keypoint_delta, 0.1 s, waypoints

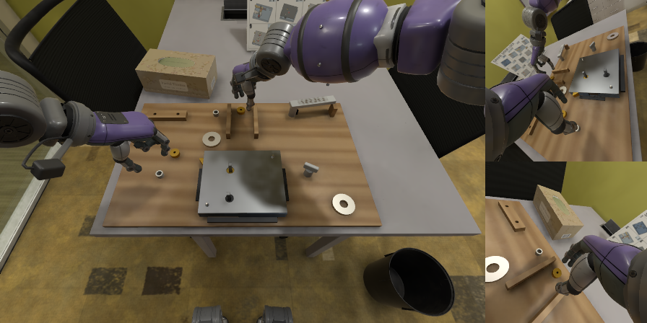R 4 428 476, -1 100 -2, -46 1 89, 44, tips 15 18 125, 24 77 125, 6 76 125, -10 40 66. L -191 376 242, 0 100 0, -76 0 -65, 29, tips 15 -16 124, 15 -77 125, 7 -44 74, -10 -40 66. Base. Head 0 58. Camera 1245, 0 85 53, 100 0 0

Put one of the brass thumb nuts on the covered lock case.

R490519514495500496507498511t500500499i500501500m500500500r500501499 L501499500503500502496501496t500500500i500500500m500500500r500500499 B500500500 E502497
